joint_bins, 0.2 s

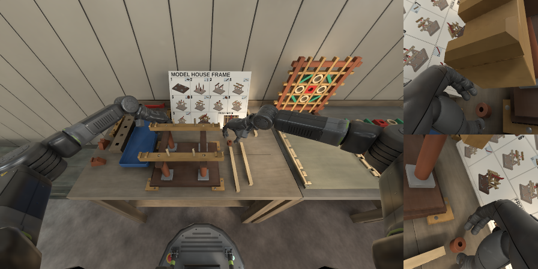R joints 86 46 -100 95 77 -38 9, 535 -146 830, 0 0 -100, 71 70 0, 38, tips 15 20 124, 24 73 126, 7 73 126, -10 40 66, -21 39 59. L joints 70 41 -70 73 93 -58 -38, 583 199 830, 0 0 -100, -50 86 0, 38, tips 15 -20 125, 24 -73 126, 7 -73 126, -10 -41 66, -21 -39 60. Torso joints 261. Base. Head 0 45. Camera 107 0 1348, 66 0 -75, 0 -100 0

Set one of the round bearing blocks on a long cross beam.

123 125 127 124 122 131 130 102 128 128 128 128 128 128 128 128 128 128 128 128 128 128 128 128 128 128 128 128 128 128 100 128 128 128 128 128 128 128 128 128 128 128 128 128 128 128 128 128 128 128 128 128
